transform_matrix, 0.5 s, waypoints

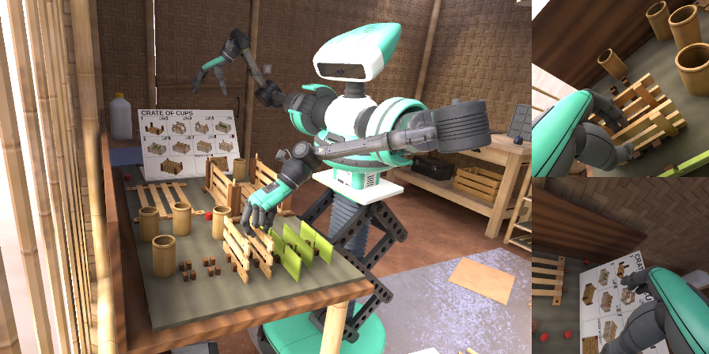R 387 -420 381, 0 1 -100, 82 -57 0, 96, tips 15 -12 123, 21 106 124, 4 106 125, -13 107 122, -28 104 102. L 477 185 104, 2 0 -100, -100 8 -2, 22, tips 16 -29 125, 23 -66 125, 6 -66 125, -10 -40 66, -21 -39 59. Base. Camera 870 859 512, -48 -81 -32, -87 49 8
right matrix: 0.567 0.824 -0.001 0.387 0.824 -0.567 0.007 -0.420 0.005 -0.005 -1.000 0.381; gripper: 0.096; thumb: 0.015 -0.012 0.123; index: 0.021 0.106 0.124; middle: 0.004 0.106 0.125; ring: -0.013 0.107 0.122; little: -0.028 0.104 0.102
left matrix: -0.079 -0.997 0.023 0.477 -0.997 0.079 -0.003 0.185 0.001 -0.023 -1.000 0.104; gripper: 0.022; thumb: 0.016 -0.029 0.125; index: 0.023 -0.066 0.125; middle: 0.006 -0.066 0.125; ring: -0.010 -0.040 0.066; little: -0.021 -0.039 0.059
base: 0.000 0.000 0.000

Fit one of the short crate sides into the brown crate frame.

right matrix: 0.567 0.824 -0.001 0.387 0.824 -0.567 0.007 -0.420 0.005 -0.005 -1.000 0.380
left gripper: 0.000; thumb: 0.017 -0.044 0.123; index: 0.021 -0.050 0.120; middle: 0.004 -0.057 0.126
